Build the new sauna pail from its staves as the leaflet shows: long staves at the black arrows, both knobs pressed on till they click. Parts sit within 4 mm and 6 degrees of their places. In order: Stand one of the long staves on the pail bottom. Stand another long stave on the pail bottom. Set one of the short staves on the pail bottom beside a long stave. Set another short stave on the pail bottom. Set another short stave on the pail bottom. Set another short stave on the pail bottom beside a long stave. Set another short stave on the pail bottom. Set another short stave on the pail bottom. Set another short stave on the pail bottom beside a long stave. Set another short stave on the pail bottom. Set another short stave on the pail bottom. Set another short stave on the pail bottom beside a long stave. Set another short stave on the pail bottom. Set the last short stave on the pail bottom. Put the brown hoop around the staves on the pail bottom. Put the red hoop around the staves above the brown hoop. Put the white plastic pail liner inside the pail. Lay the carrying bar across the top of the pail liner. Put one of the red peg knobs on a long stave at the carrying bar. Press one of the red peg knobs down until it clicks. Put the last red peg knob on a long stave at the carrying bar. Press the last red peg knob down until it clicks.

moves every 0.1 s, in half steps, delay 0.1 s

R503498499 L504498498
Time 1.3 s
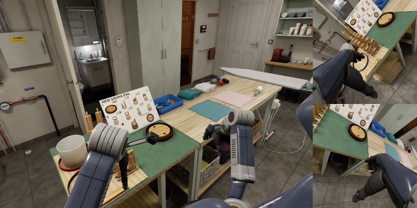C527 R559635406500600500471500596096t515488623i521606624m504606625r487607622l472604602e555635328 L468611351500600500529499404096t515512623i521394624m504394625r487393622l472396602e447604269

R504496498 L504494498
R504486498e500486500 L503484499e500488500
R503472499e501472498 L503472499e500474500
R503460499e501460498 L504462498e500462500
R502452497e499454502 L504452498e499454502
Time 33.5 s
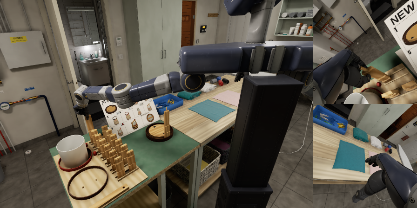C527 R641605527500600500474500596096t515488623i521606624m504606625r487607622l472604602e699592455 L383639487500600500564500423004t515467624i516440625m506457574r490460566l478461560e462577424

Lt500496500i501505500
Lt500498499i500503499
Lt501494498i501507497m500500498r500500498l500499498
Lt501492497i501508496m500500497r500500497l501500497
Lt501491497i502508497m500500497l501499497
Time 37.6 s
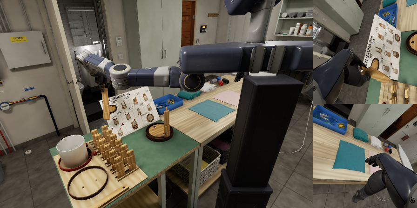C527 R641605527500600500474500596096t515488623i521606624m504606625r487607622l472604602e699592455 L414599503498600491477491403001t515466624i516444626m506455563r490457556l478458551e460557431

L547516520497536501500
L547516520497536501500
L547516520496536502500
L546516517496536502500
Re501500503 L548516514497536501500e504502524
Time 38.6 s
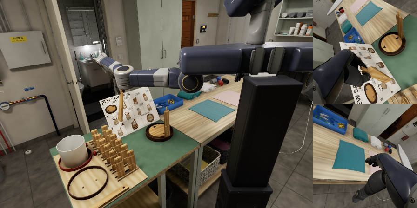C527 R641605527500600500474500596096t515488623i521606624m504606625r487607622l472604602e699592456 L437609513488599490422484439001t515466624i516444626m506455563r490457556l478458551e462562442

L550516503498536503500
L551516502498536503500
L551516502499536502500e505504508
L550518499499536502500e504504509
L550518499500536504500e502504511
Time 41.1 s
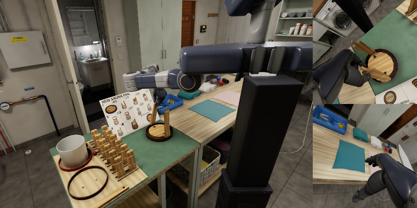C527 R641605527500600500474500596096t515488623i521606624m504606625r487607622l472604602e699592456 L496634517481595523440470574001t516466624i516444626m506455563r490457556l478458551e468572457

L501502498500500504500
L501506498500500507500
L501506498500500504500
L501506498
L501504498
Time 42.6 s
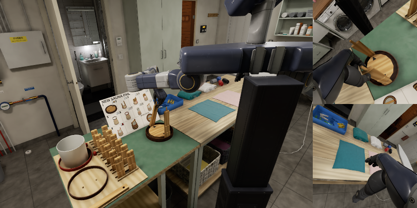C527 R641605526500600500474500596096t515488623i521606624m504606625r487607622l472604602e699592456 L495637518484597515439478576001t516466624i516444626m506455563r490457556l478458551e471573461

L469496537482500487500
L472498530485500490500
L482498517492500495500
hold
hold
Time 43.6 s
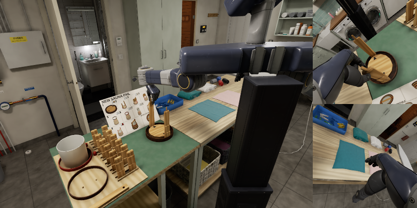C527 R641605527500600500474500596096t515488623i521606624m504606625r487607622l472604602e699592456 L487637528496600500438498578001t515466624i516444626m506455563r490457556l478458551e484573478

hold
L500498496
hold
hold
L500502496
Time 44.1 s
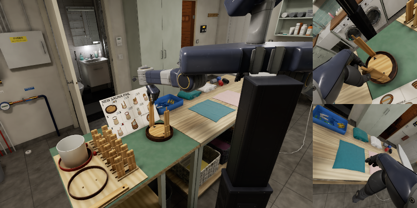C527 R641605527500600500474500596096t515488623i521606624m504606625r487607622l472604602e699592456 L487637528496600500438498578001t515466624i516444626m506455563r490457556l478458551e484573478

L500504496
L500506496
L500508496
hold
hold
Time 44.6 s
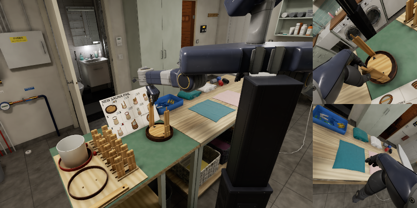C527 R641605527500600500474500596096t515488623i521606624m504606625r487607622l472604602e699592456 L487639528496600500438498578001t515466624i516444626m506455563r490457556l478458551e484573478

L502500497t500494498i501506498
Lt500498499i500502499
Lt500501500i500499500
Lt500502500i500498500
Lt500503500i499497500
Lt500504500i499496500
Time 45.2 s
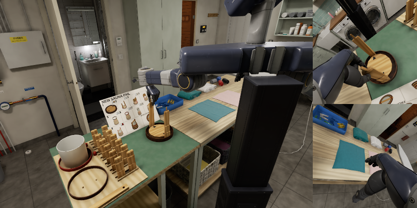C527 R641605527500600500474500596096t515488623i521606624m504606625r487607622l472604602e699592456 L487639528496600500438498578004t515467624i516442626m506455563r490457556l478458551e484574478

Lt500507500i499490500m500501505r500500503l500501502
Lt500504500i499492500m500501504r500501504l501502505
Lm500501508r500502507l500501504
Lm500500505r500501504
L499496497r500500504l501501503
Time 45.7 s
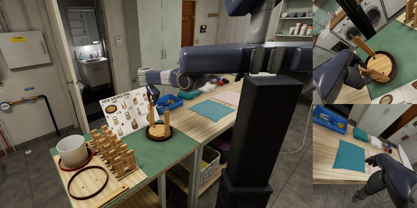C527 R641605527500600500474500596096t515488623i521606624m504606625r487607622l472604602e699592456 L487639528496600500438498578014t515473624i515433626m506456567r490459560l478460555e484574478

L502480497m500500502r500500502
L502462497500498500500m500500502r500500502l501501503
L497444493501492498500m500500502r500500502
L491436492502484497500m500500502r500500502e481464485
L486454489505476496500m500500502l500500501e474472477
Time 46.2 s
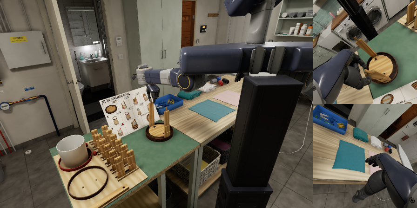C527 R641605527500600500474500596096t515488623i521606624m504606625r487607622l472604602e699592456 L487633528496600500437498577014t515473624i515432626m507457572r490459564l479461558e482571477

L482478487506468494500r500501501e472492466
L482492487507464493500
L482498487506464494500
L482500487506466494500
L482498487508466495500
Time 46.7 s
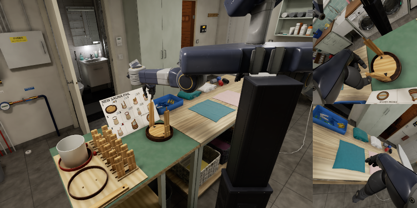C527 R641605527500600500474500596096t515488623i521606624m504606625r487607622l472604602e699592456 L482625525501600505416498554014t515473624i515432626m507457574r490460566l478461560e473568467

L482498487509464496500
L482500484508464498500e476508445
L482498484508464498500e478508448
L482498487508466498500e483510449
L484500488508466498500e485512448
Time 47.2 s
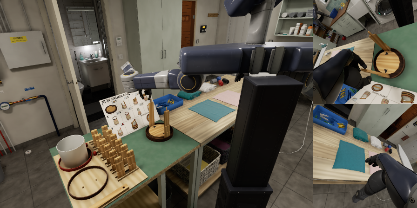C527 R641605527500600500474500596096t515488623i521606624m504606625r487607622l472604602e699592456 L477625523501599511403498526014t515473624i515432626m507457574r490460566l478461560e466571452

L485500486508464498500e488514445
L484498485508464498500e490516444
L482498487509466501500e493512444
L485500486509466501500
L485500486509466501500
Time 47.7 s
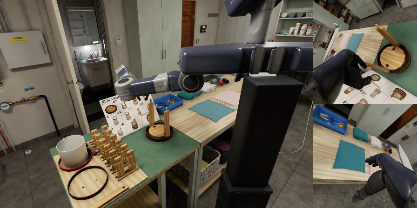C527 R641605527500600500474500596096t515488623i521606624m504606625r487607622l472604602e699592456 L471625520496598520401499488014t515473624i515432626m507457574r490460566l478461560e462575436

L484498488508464503500
L484498488508464503500
L486500484510466504500e503506447
L489500484510466504500
L491498485507464504500
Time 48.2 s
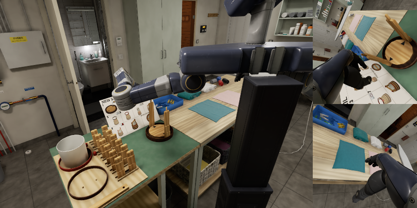C527 R641605527500600500474500596096t515488623i521606624m504606625r487607622l472604602e699592456 L467625517488596524409499458014t515473624i515432626m507457574r490460566l478461560e462578421

L491498485507464504500
L492498483508466505500
L496500481507466507500e509494456
L498500480506466506500e507486459
L497498482506466506500e504474464
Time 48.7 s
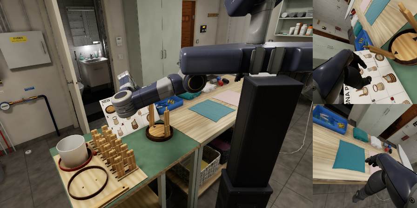C527 R641605527500600500474500596096t515488623i521606624m504606625r487607622l472604602e699592456 L463626513474593524431499428014t515473624i515432626m507457574r490460566l478461560e465579407

L499498483506468506500e493412474
L502498482504472505500e486372491
L500500481503472507500e496394500
L500500481503470507500e501434506
L502500478503466507500e502460504
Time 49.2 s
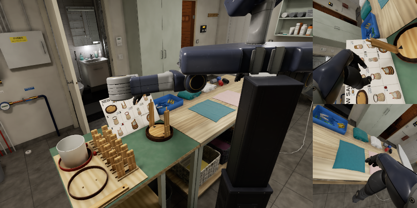C527 R641605527500600500474500596096t515488623i521606624m504606625r487607622l472604602e699592456 L462626508463591519453499412014t515473624i515432626m507457574r490460566l478461560e464557402

L502500478503464507500e501480498
L499498478503464507500e500502504
L498500480502464508500e496522502
L498498480504464509500e497542505
L500498481502464508500
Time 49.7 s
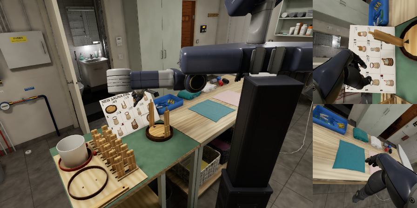C527 R641605527500600500474500596096t515488623i521606624m504606625r487607622l472604602e699592456 L461626502452587505487499401014t515473624i515432626m507457574r490460566l478461560e464554402

L498498480502464508500
L498500480499464509500
L498500480497464508500
L500500481497464508500
L498500480496464510500e489514547
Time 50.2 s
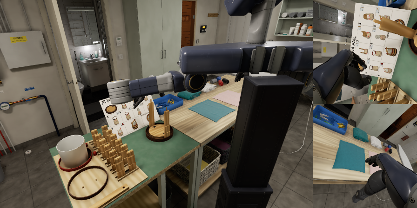C527 R641605527500600500474500596096t515488623i521606624m504606625r487607622l472604602e699592456 L460626496446583488521500402014t515473624i515432626m507457574r490460566l478461560e463565406

L498500480496466510500
L496502481496466510500
L497504482496464507500
L499508483494468506500
L500518486495476504500
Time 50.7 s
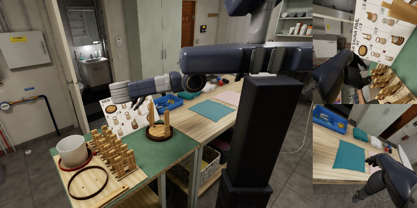C527 R641605527500600500474500596096t515488623i521606624m504606625r487607622l472604602e699592456 L459626491447579468553500415014t515473624i515432626m507457574r490460566l478461560e461570418

L499520490498484503500
L500512493
hold
hold
hold
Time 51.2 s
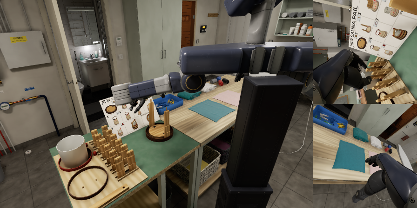C527 R641605527500600500474500596096t515488623i521606624m504606625r487607622l472604602e699592456 L459630488450577459563500423014t515473624i515432626m507457574r490460566l478461560e461574422

B498502500
B492509500
B482520500
B473530500
B466537501
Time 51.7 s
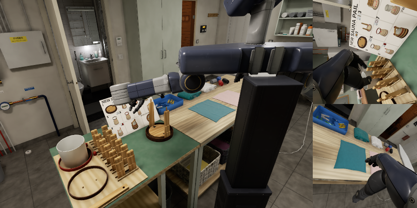C527 R639606524500600499474501596096t515488623i521606624m504606625r487607622l472604602e695592452 L457630486450576459563500423014t515473624i515432626m507457574r490460566l478461560e457574418

B463540501
B464540501
B468535500
B476527500
B485516500
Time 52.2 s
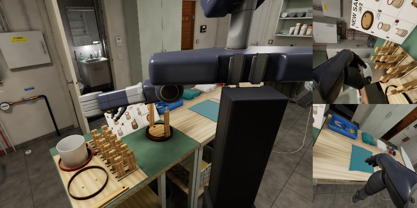C527 R613604503501600500473500596096t515488623i521606624m504606625r487607622l472604602e673592434 L432630465451577460564500423014t515473624i515432626m507457574r490460566l478461560e435574400

hold
hold
hold
hold
hold
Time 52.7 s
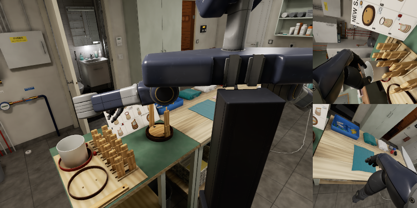C527 R611605501500600500474500596096t515488623i521606624m504606625r487607622l472604602e669592430 L430630462450577459563500423014t515473624i515432626m507457574r490460566l478461560e431574397

hold
hold
hold
hold
hold
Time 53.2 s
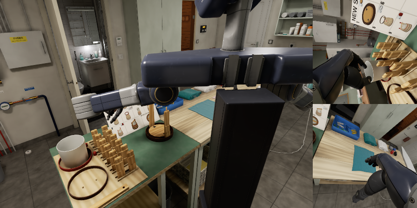C527 R610605501500600500473500596096t515488623i521606624m504606625r487607622l472604602e669592430 L428630462450577459564500423014t515473624i515432626m507457574r490460566l478461560e431574396

L503502499
L503510499
L503534499
L503560499
L503570499
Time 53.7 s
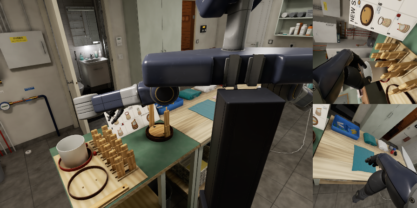C527 R611605501500600500473500596096t515488623i521606624m504606625r487607622l472604602e669592430 L429634463450577459563500423014t515473624i515432626m507457574r490460566l478461560e432576397

L503566499e508526514
L503554499e506520513
L501540498
L501520498
L502504497500500500500
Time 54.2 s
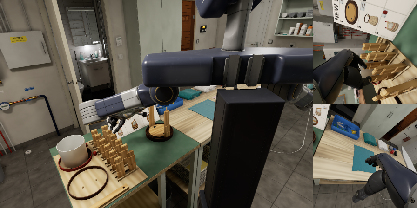C527 R611605501500600500473500596096t515488623i521606624m504606625r487607622l472604602e669592430 L430650463450576459563500423014t515473624i515432626m507457574r490460566l478461560e434584400

hold
hold
L498514496
L494530494
L496536495
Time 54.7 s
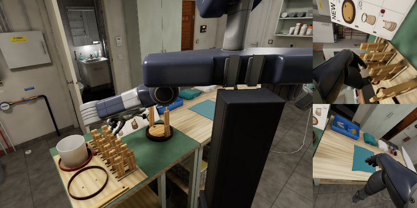C527 R611605501500600500473500596096t515488623i521606624m504606625r487607622l472604602e669592430 L429653463450576459564500423014t515473624i515432626m507457574r490460566l478461560e434585400

L500532496
L501518498
hold
hold
L502498497t500496500i501506500
Lt500495500i501507500
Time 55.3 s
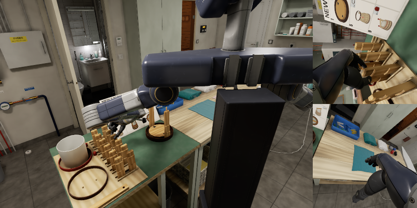C527 R611605501500600500473500596096t515488623i521606624m504606625r487607622l472604602e669592430 L429659463450576459563500423014t515473624i515432626m507457574r490460566l478461560e435588400

Li501507500
Lt500496500i501507500
Lt500496500i501506500
Lt500496500i501507500
Lt500498500i500504500
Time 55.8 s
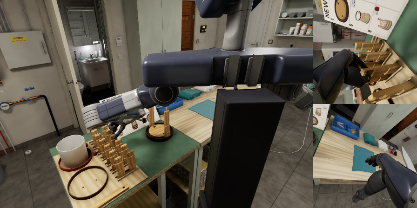C527 R611605501500600500473500596096t515488623i521606624m504606625r487607622l472604602e669592430 L429659462450576459563500423003t515467624i516442626m507457574r490460566l478461560e435588400

Lt500496499i500506498r500500499
Lt501492497i501509496m500500497r500500497l501500498
Lt501491497
Lt501489497i502510497m500500497r500500497l501499497
Lm500500497r500500497l501500497
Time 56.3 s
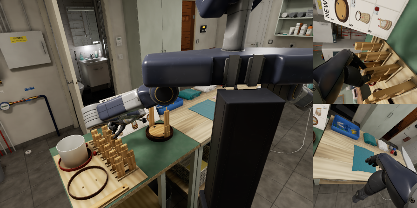C527 R611605501500600500473500596096t515488623i521606624m504606625r487607622l472604602e669592430 L429659462450576459563500423001t515467624i516444626m507457572r490460564l479461558e435588400

Lm500500497r500500497l501500497
Li501511496m500500497r500500497l500500498
Lm500500497r500500497l500500498
L501494498
L501474498m500500497r500499497l500499498
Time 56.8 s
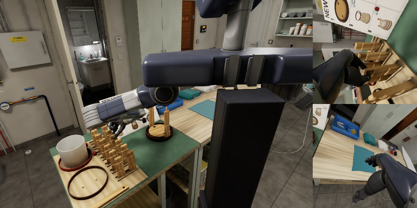C527 R611605501500600500473500596096t515488623i521606624m504606625r487607622l472604602e669592430 L429659462450576459563500423001t515466624i516444626m507457568r490460560l479461554e435588400

L501448498e489472498
L501422498e486460496
L501404498m500499498r500499499l500499499e486456491
L501396498e487450494
L501394498
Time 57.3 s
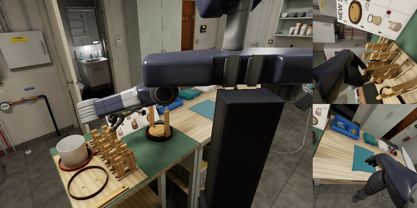C527 R611605501500600500473500596096t515488623i521606624m504606625r487607622l472604602e669592430 L429643463450577459563500423001t515466624i516444626m507456565r490459557l478460552e433580398

L501394498m500499499r500499499l500499499
L500394500500502500500
L497396508500510500500e494446494
L494406520500518500500r499499499e496444495
L491436532502526501500
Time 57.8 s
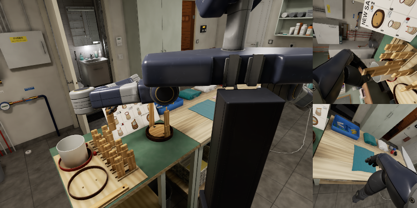C527 R611605501500600500473500596096t515488623i521606624m504606625r487607622l472604602e669592430 L429614464449577461560500420002t515466624i516444626m507455563r490458556l478458551e430566395

L489470543503534502500
L487488546503536502500
L486494545503536502500
L486498545503538502500
L487498546503538502500e502500482
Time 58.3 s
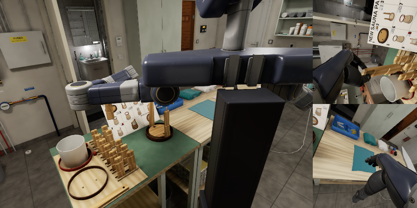C527 R611605501500600500473500596096t515488623i521606624m504606625r487607622l472604602e669592430 L426604475440577478537502407002t515466624i516444626m507455563r490457556l478458551e430561391

L487498544503538499500e502494485
L487498544503538499500e501496487
L486498545504538500500e502502489
L486500545504538500500e500498493
L486502545504538498500
